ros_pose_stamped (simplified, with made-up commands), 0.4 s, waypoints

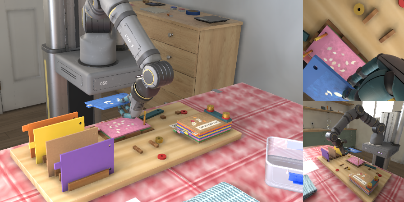R 365 -85 141, -98 -4 -20, 20 -6 -98, 0, tips 12 32 104, 18 43 105, 3 45 104. Base. Camera 1249 -648 600, -73 56 -39, 59 81 4
pose: {position: {x: 0.3651, y: -0.0849, z: 0.1413}, orientation: {x: -0.553, y: -0.542, z: 0.472, w: 0.422}}
gripper: {position: 0.0000}
thumb: {thumb_x: 0.0121, thumb_y: 0.0324, thumb_z: 0.1039}
index: {index_x: 0.0181, index_y: 0.0430, index_z: 0.1053}
middle: {middle_x: 0.0027, middle_y: 0.0446, middle_z: 0.1045}
base: {forward: 0.0000, left: 0.0000, turn_left: 0.000}

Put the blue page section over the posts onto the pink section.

pose: {position: {x: 0.3575, y: -0.0744, z: 0.1222}, orientation: {x: -0.531, y: -0.518, z: 0.500, w: 0.446}}
thumb: {thumb_x: 0.0175, thumb_y: 0.0644, thumb_z: 0.0855}
index: {index_x: 0.0150, index_y: 0.0205, index_z: 0.0924}
middle: {middle_x: 0.0042, middle_y: 0.0358, middle_z: 0.0994}
base: {forward: -0.0001, left: -0.0001, turn_left: 0.000}
